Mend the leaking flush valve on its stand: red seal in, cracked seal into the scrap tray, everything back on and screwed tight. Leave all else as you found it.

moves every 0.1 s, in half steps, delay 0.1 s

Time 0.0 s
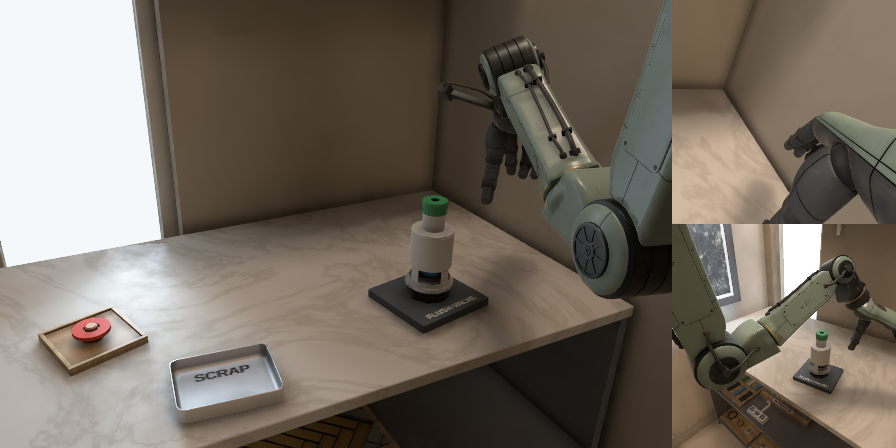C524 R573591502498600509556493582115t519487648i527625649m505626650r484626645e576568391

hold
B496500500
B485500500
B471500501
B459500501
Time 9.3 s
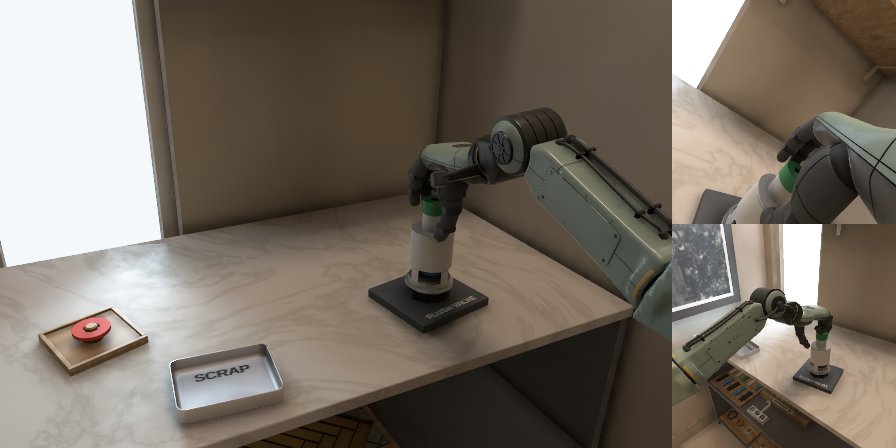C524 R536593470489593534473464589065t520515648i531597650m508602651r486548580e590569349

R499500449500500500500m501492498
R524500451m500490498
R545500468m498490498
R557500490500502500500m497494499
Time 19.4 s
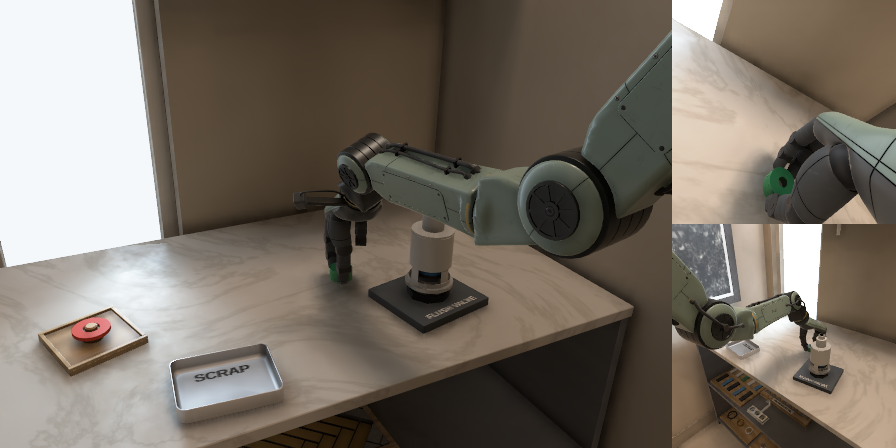C524 R502628488500600499487500599030t520531648i531580650m508579650r486551567e560554390

Rt502534488i497481494m500484494
hold
R503502499
hold
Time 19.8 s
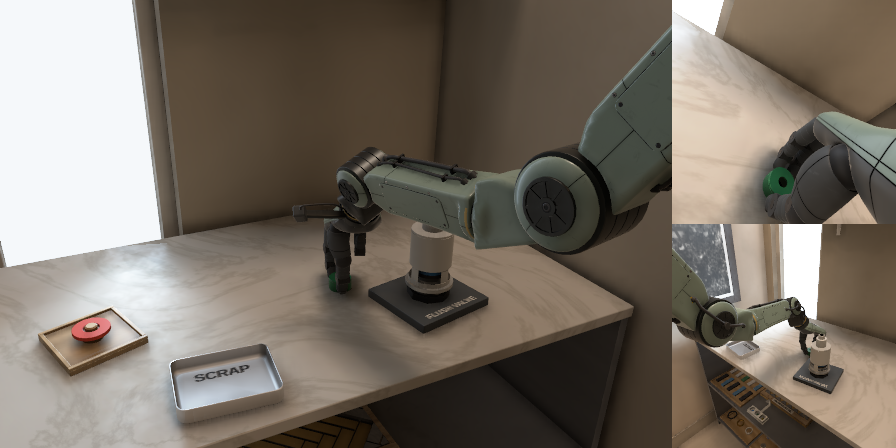C524 R502631488500600500487500599030t520531648i531580650m508579650r486551567e559554390

hold
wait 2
R502500501
hold
hold
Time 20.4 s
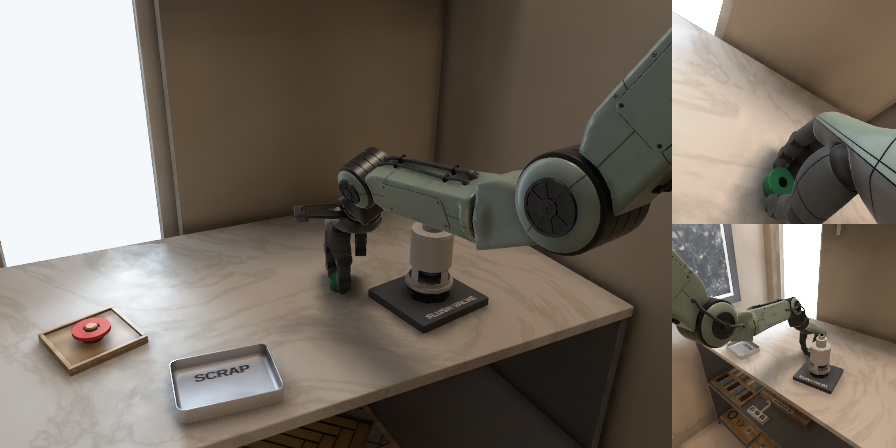C524 R502631488499600500487500599030t520531648i531580650m508579650r486551567e560554390

Rt501530491i497483495m500486495
R500498500t500514497i499492498m500493498
Rt501500500i500501500m500499500
Rt501500500m500501500
Rt500500499
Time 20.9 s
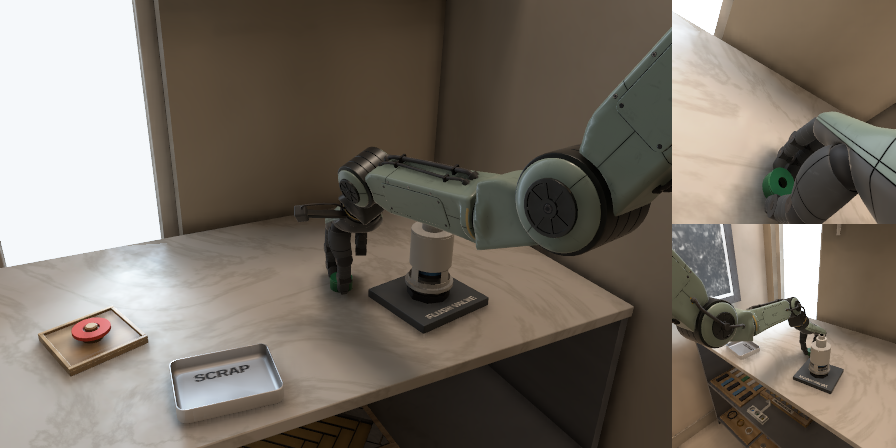C524 R502631488500600500487500599032t520529649i532580650m508580650r486551567e560554390

Ri500501500m500501500
Rt499499500i500502500m500502500
Rt499496500i500506499m500506499r500499502
R500498500t499492500i499509499m500510499r500498506
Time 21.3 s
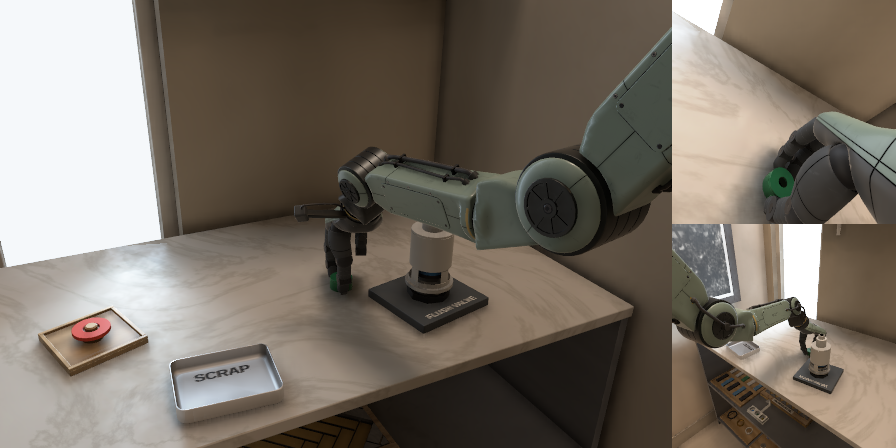C524 R502631488500600500487500599036t520528648i532583650m508582650r486551567e560554390

Rt499491500i499510500m500511500r500497508
Rt500490500i500510500m500510500r500498508
Rt500490500i500510500m500510500r500499506
Rt500490500i500510500m500510500
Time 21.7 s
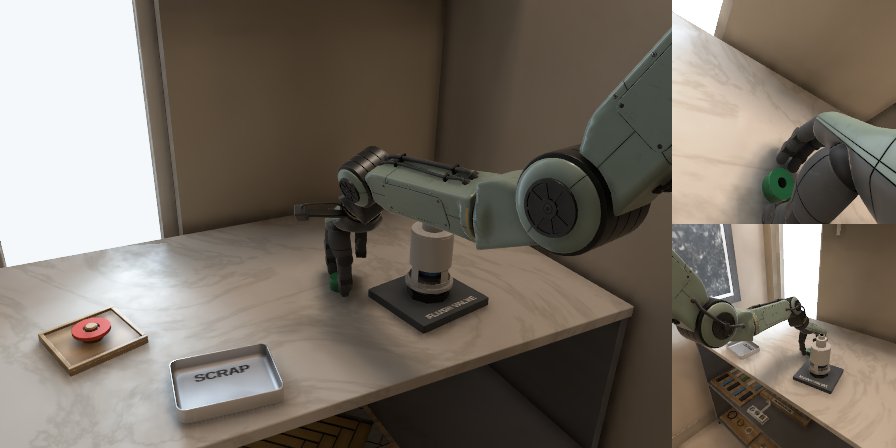C524 R502631488500600500487500599057t519518648i531594650m508594650r486548576e560554390

Rt500492500i500508500m500508500
Rr500500501
hold
hold
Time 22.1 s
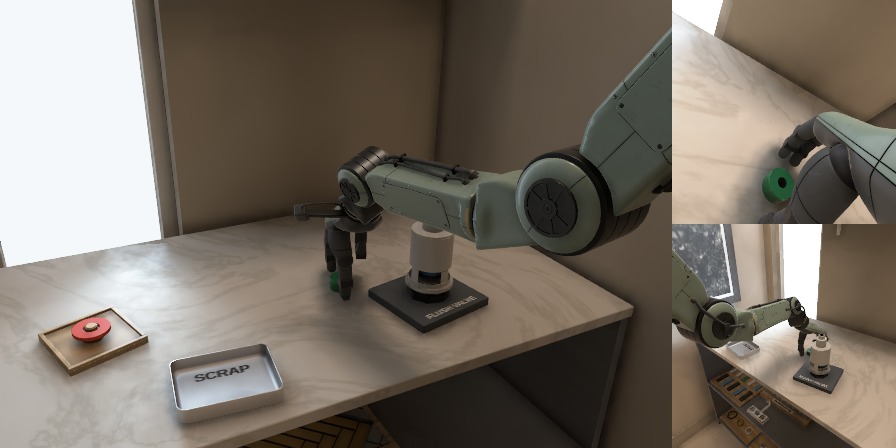C524 R502631488500600500487500599079t519507648i531605650m508605650r486548579e560554390

R498474499t500499500i500502500m500502500
R501448498500502500500t500495500i500505500m500505500
R511432496501504503500t500492500i500508500m500508500
R522428490500508504500t500490500i500510500m500510500
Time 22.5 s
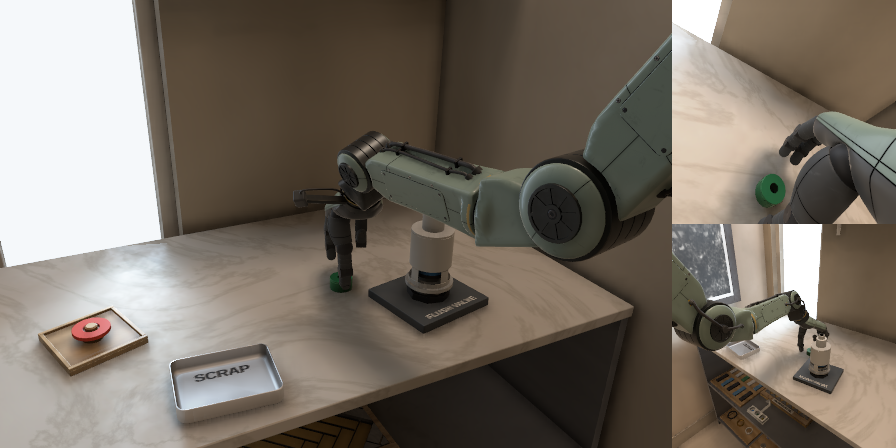C524 R502623488499600500488499599085t519504648i531609650m508609650r486548580e561555389

R534422487501514507500t500489500i500510500m500511500
R548420482502518510500t500492500m500508500
R556422477501522512500i500504500
R562424475501526513500
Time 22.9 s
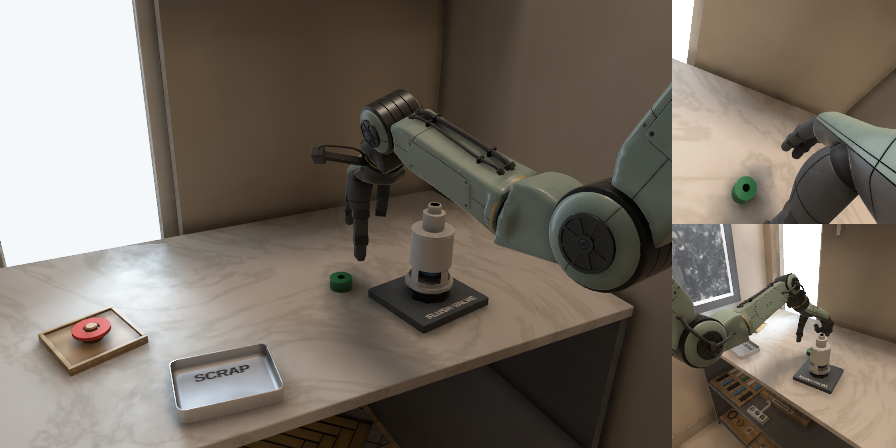C524 R511606484492600503500497600110t519491648i531620650m508621650r486548580e567560382

R569430472502528516500
R577438469503530517500
R587454467503534517500
R591470462504536519500
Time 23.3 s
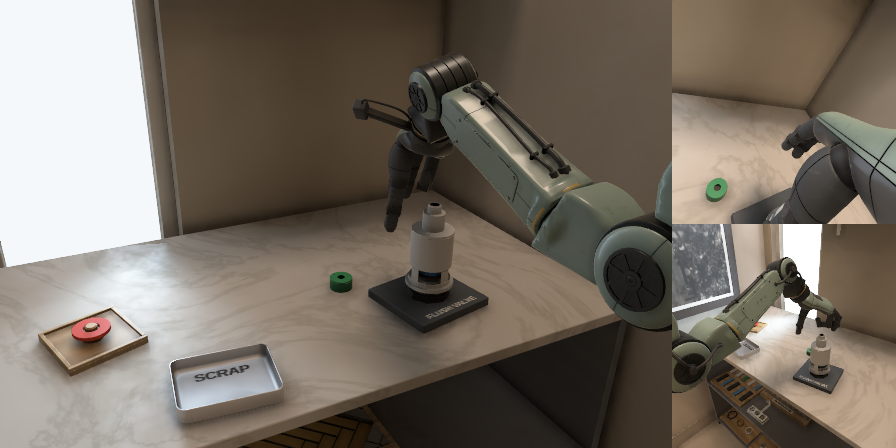C524 R526591478480598509522496597111t519491648i531622650m508621650r486548580e575564373

R595492459504538521500
R594510461504538521500
R577518469503530517500
R556520477503522512500
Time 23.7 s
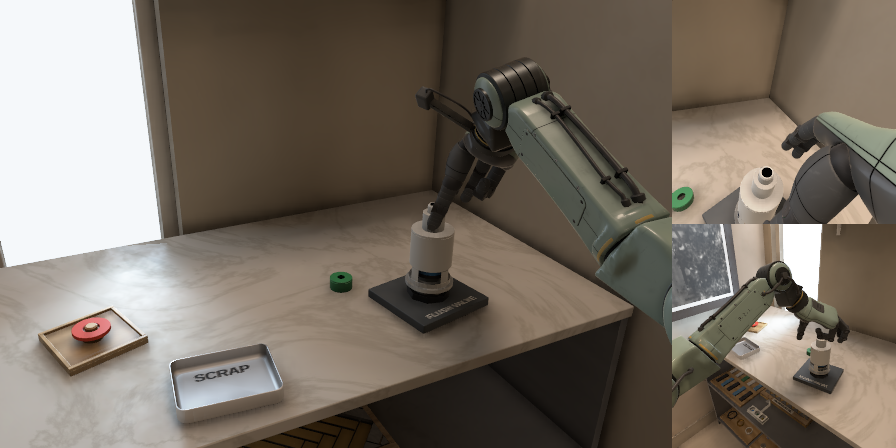C524 R546590470468593519548498587111t519491648i531622650m508621650r486548580e585568359

R530516487502512505500
R511506496500504500500
hold
hold
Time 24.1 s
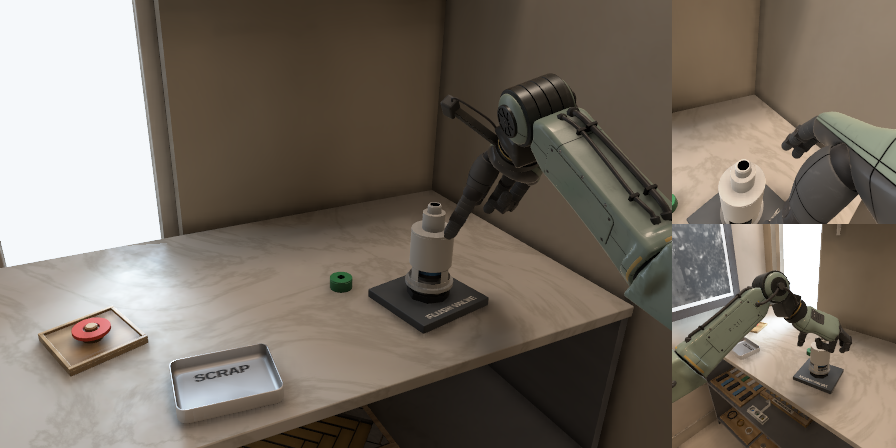C524 R552592468466591523555500584111t519491648i531622650m508621650r486548580e589569352

R484518511t500503500i500498500m500498500
R469534521t500506500i500494500m500495500
R462542527t500509500i500491500m500492500
R459544528t500510500i500490500m500490500
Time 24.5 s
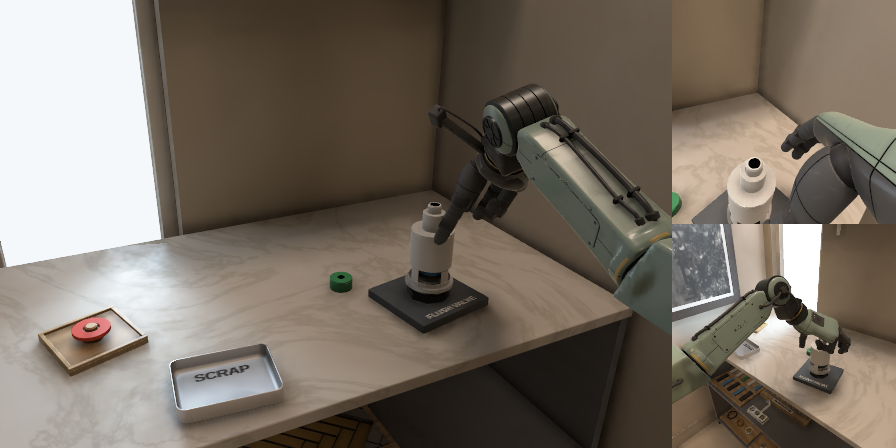C524 R547597471467592522555500584102t519496648i531617650m508618650r486548580e587569354

R465538524t500511500i500490500m500489500
R475526517t500511500i500490500m500489500
R486514507t500511500i500490500m500489500
Rt500511500i500490500m500489500
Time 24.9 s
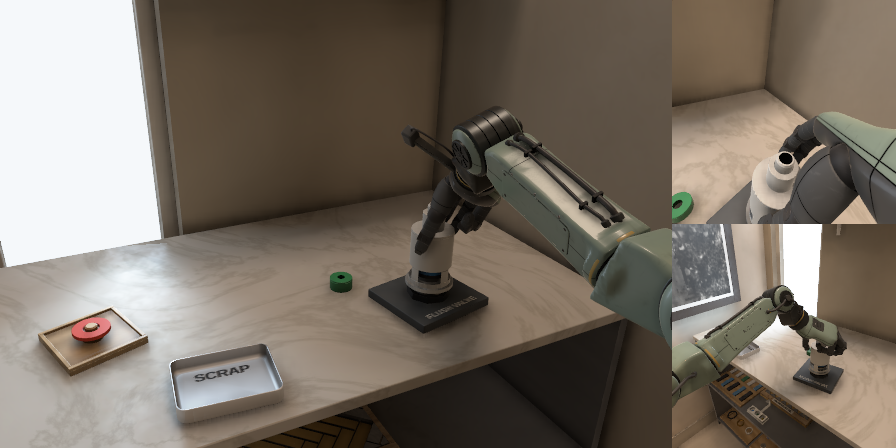C524 R540604475467592522555500584075t520509649i531603650m508604650r486548580e584568359

R500500500t500500501i500499500m501500500
Rt500504500i499498500m500499500r500500499
Rt501512499i499495500m500497499r500500497
Rt501520497i499490499m500491498r500500496
Rt501518498r500500496
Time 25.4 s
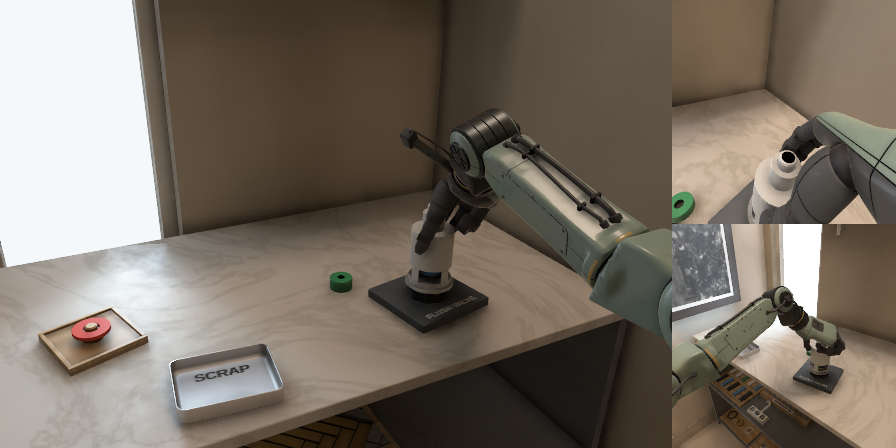C524 R540604475467592522555500584065t519515649i531598650m508598650r486548578e584568359

Rt501520498i499488499m500490499r500500497
Rr500500497
Rr500501497
R500486500t501520497i499490499r500501497
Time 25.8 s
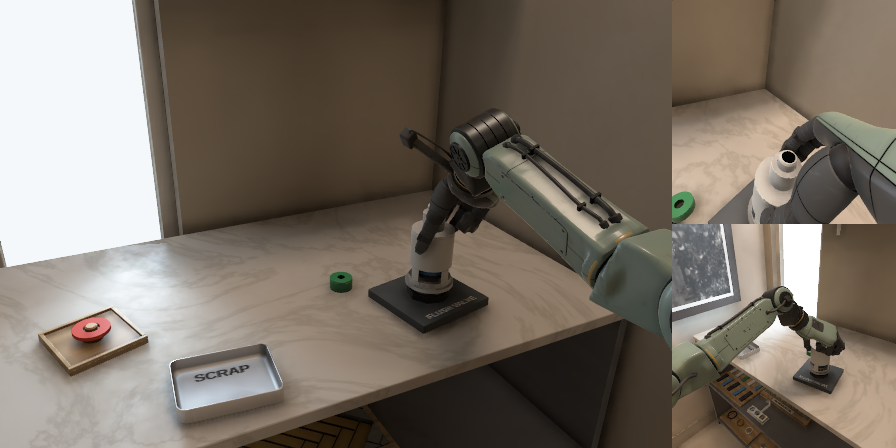C524 R540604475467592522555500584062t519515649i531597650m508597650r486548574e584568359

R500462500r500501497
R500436500
R500420500r500501497
R502412501
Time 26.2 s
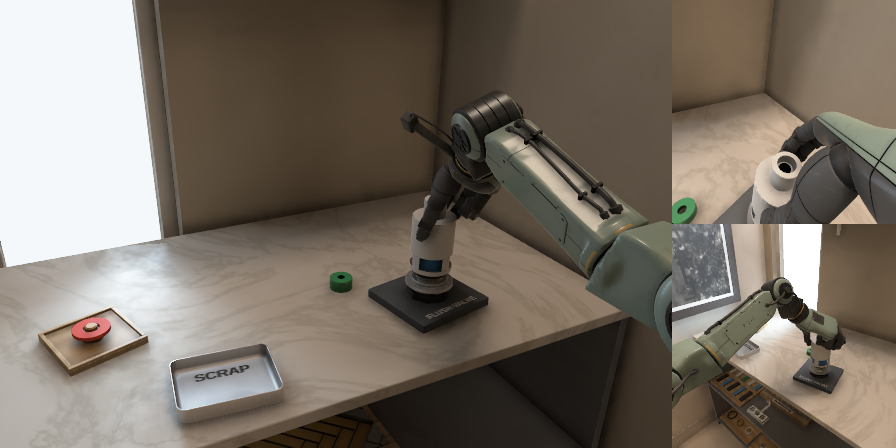C524 R540597475467591523555499584062t519515649i531597650m508597650r486549570e584568361

R500410500
R501412503r500502499
R503414503
R515430511
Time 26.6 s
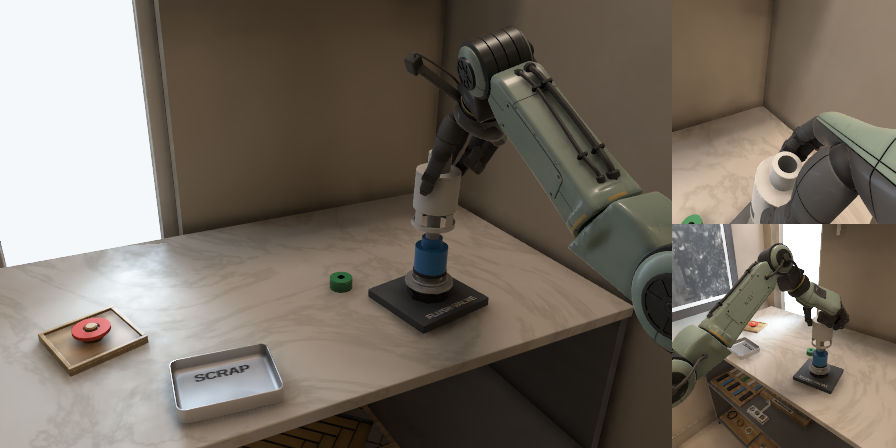C524 R540577476467591523555499584062t519515649i531597650m508597650r486551568e581567367

R533456524
R553486539499502502500
R568516550
R570544549500510500500
